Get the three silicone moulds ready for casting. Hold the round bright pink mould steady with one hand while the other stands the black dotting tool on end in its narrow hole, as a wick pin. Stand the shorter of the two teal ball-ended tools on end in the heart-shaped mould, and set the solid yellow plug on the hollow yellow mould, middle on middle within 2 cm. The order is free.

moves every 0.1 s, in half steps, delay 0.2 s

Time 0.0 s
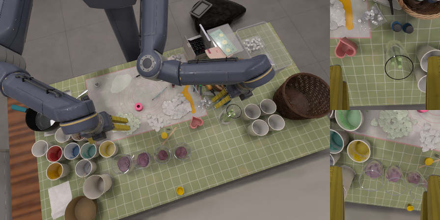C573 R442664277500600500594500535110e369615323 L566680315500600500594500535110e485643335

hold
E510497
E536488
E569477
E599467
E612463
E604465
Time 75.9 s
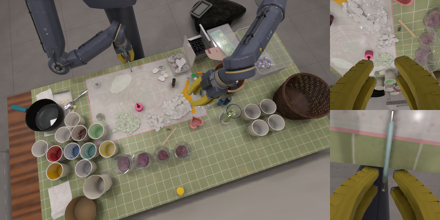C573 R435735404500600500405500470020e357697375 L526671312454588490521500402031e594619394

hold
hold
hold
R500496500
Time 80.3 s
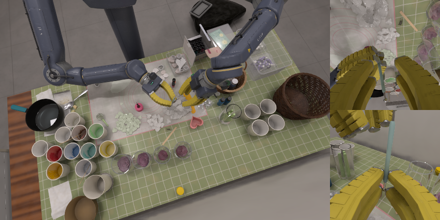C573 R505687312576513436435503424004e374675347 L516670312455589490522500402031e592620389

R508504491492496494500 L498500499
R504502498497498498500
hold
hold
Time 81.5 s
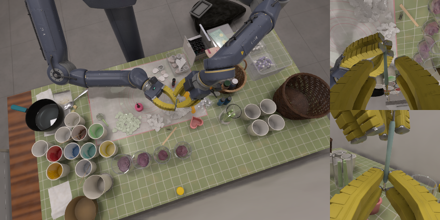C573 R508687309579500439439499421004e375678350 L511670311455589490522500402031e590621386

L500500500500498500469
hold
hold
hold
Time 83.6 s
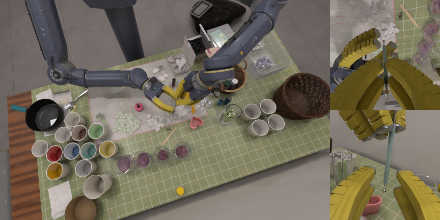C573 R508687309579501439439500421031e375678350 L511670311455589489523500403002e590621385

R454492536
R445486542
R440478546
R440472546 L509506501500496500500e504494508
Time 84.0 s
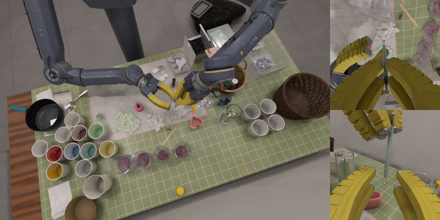C573 R502686314579501439439500421031e369679351 L511670310455589489523500403002e590621385

R445470542 L525520502500488500500
R458474534 L545534504502478501500
R475484519 L562548506502468501500
R492492509 L570554504500464500500
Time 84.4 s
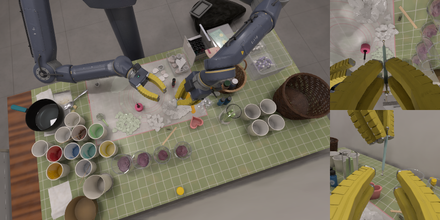C573 R490681323579501439439500421031e357679353 L513672311455589488526500403002e591621387

L574556505500462500500
L574556505500462500500
R500500500 L574558505500462500500
L570556504501464498500
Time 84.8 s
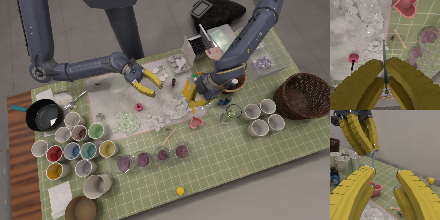C573 R486679326579501439439500421031e353679354 L526682312459588478548501412002e595622398

L565550503503466499500
L551536503500474500500
L529522503500484500500
L513510502
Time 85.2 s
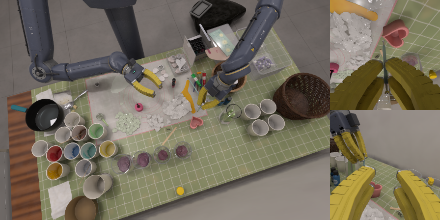C573 R486679326579501439439500421031e353679354 L540694312465589470569502427002e598623406

hold
hold
hold
hold
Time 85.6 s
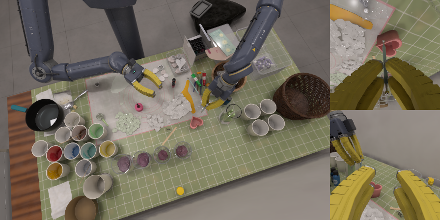C573 R486679326579501439439500421031e353679354 L545697313468589467574502433002e599624408

L489500488
L478500475498500499500
L467500463499500497500
L465500459499498497500
L469508464
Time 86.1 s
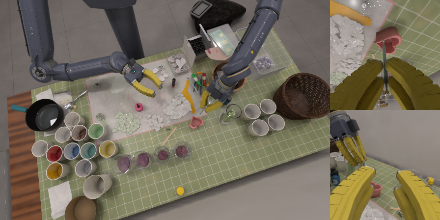C573 R486679326579501439439500421031e353679354 L541697309468589467574501432002e597625403

L478516473499500497500
R500500500 L487526487498500499500
L495536494
L500544500
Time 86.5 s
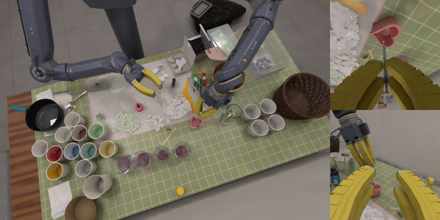C573 R486679326579501439439500421031e353679354 L536698303470589467574500433002e594628398

L502544501
L499540502e496510495
L499534502
L500524500
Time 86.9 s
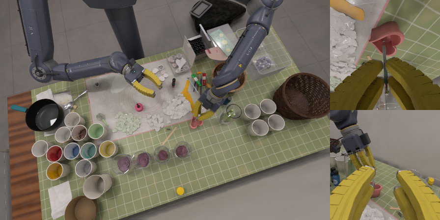C573 R486679326579501439439500421031e353679354 L536707303469589467574500433002e593632396

L501518503
L500510500
hold
L500502500
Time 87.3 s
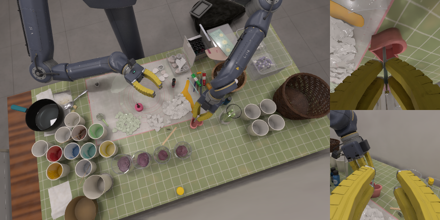C573 R486679326579501439439500421031e353679354 L536712303469589467574500433002e592633396

hold
hold
hold
L500500500500500500514
L500502500500500500512
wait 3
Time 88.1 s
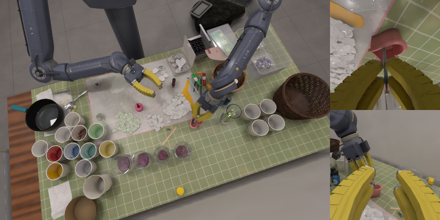C573 R486679326579501439439500421031e353679354 L536712303469589466574500433002e592634396

hold
hold
hold
L502498501
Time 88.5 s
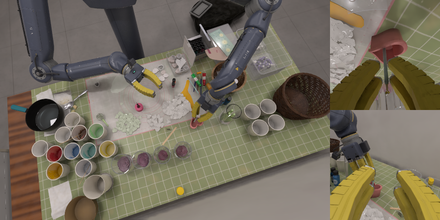C573 R486679326579501439439500421031e353679354 L536713303469589466574500433018e592634396

L507492507
L516482516
L525468527
L530454535
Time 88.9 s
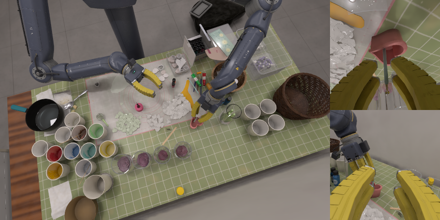C573 R486679326579501439439500421031e353679354 L536712303469589466574500433019e592633396

L535438538
L535426538
L531416533
L524418526
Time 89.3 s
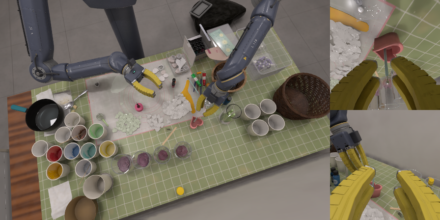C573 R486679326579501439439500421031e353679354 L542703310470589466574500433019e597627404

L516440516
L507468507
L502488501
L500496500
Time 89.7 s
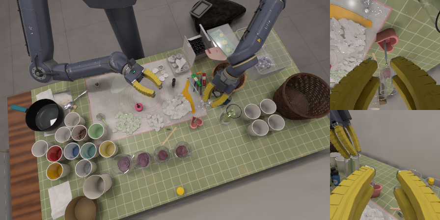C573 R486679326579501439439500421031e353679354 L547688316470589466574500433019e601619413

hold
hold
R477494494500500500540 L500500500500500500540
R452490489500500500540 L500500500500500500540
R425484483498500499540 L500500500500500500540
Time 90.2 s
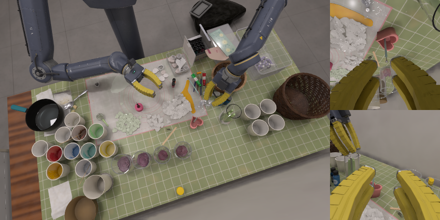C573 R486679326579501439439500421031e353679354 L548686316469589466574500433019e601618413

R414480480498500499540 L500500500501500498540
R405478476500500500540 L500500500501500498540
R402478477500500500540e403452511 L500500500500500500540
R402478477500500500540 L500500500500500500540
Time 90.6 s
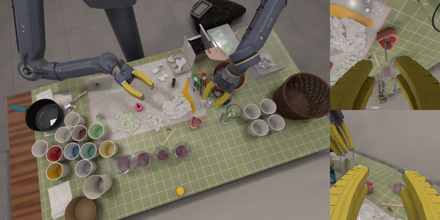C573 R473676323579500439439499421057e340675355 L548686316470589467574500433040e601618413

R406478477 L500500500500500500540
R413480479 L500500500500500500540
R425482483
R450488488
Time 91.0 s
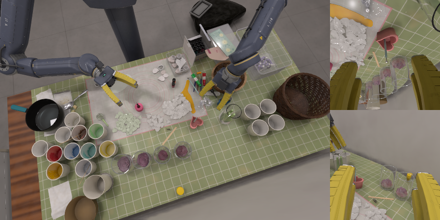C573 R453672318579501439439500421091e320665358 L547686316470589467574500433083e601618413

R476494493
hold
R498500499
hold
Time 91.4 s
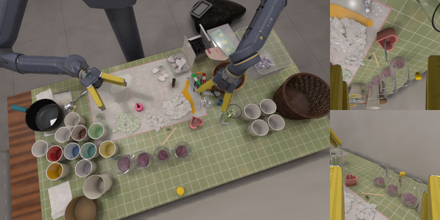C573 R442669316579501439439500421110e310660362 L548686316470589467574500433110e601618413

hold
hold
hold
hold
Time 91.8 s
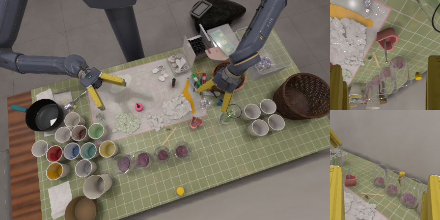C573 R442669316579500439439500421110e310660362 L548686316470589467574500433110e601618413

hold
hold
hold
hold
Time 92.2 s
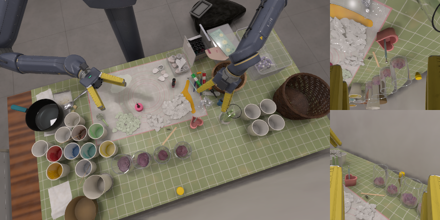C573 R442669316579500439439500421110e310660362 L548686316470589467574500433110e601618413

done
